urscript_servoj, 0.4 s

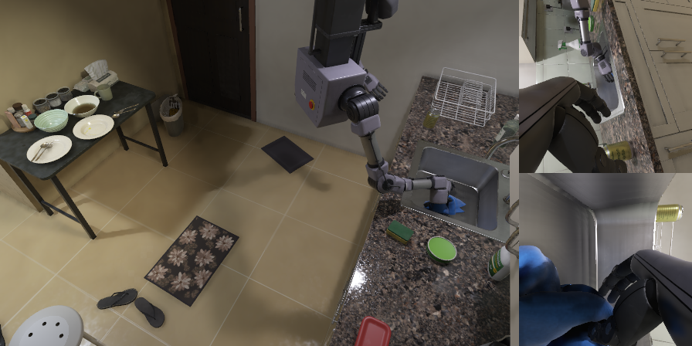R joints 10 25 71 78 -38 -122, 579 -407 72, 72 -23 -65, 37 93 8, 37, tips 15 20 125, 23 73 125, 5 72 125, -13 72 121, -33 72 109. L joints 5 23 132 65 -82 -90, 477 191 332, 73 -19 -66, 26 97 0, 60, tips 15 -9 124, 24 -84 125, 5 -84 125, -14 -85 122, -36 -85 110. Torso joints 548. Base. Camera -708 -1092 1392, 23 64 -73, 94 -34 0
servoj([0.1743, 0.4435, 1.2322, 1.3527, -0.6597, -2.1275]) # right
rq_move(156) # right
set_thumb([0.015, 0.020, 0.125]) # right
set_index([0.023, 0.073, 0.125]) # right
set_middle([0.005, 0.072, 0.125]) # right
set_ring([-0.013, 0.072, 0.121]) # right
set_little([-0.033, 0.072, 0.109]) # right
servoj([0.0812, 0.4054, 2.3000, 1.1329, -1.4302, -1.5781]) # left
rq_move(95) # left
set_thumb([0.015, -0.009, 0.124]) # left
set_index([0.024, -0.084, 0.125]) # left
set_middle([0.005, -0.084, 0.125]) # left
set_ring([-0.014, -0.085, 0.122]) # left
set_little([-0.036, -0.085, 0.110]) # left
set_torso([0.548])
set_base([0.000, 0.000, 0.0000])

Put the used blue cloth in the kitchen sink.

servoj([0.1306, 0.4709, 1.3537, 1.2858, -0.6763, -2.0031]) # right
rq_move(117) # right
set_thumb([0.015, 0.012, 0.124]) # right
set_index([0.024, 0.081, 0.125]) # right
set_middle([0.005, 0.082, 0.125]) # right
set_ring([-0.014, 0.082, 0.121]) # right
set_little([-0.036, 0.082, 0.109]) # right
rq_move(94) # left
set_middle([0.005, -0.085, 0.125]) # left
set_little([-0.036, -0.084, 0.110]) # left
set_base([0.000, 0.000, 0.0002])
